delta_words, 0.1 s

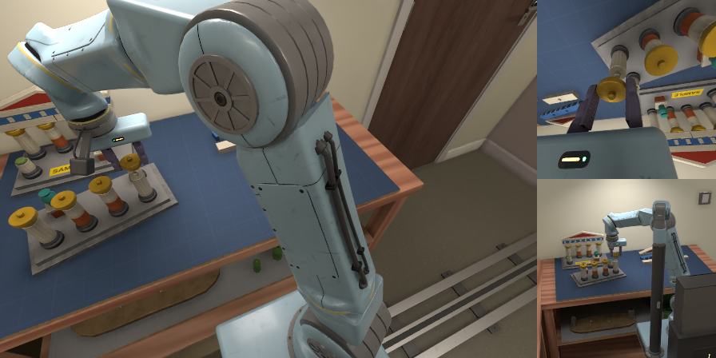R -288 358 354, 0 100 0, -92 0 -38, 38. Base. Camera 505, 0 75 66, 100 0 0

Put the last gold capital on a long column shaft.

R left 4 down 5 tipaway 0 close 12 B500500500
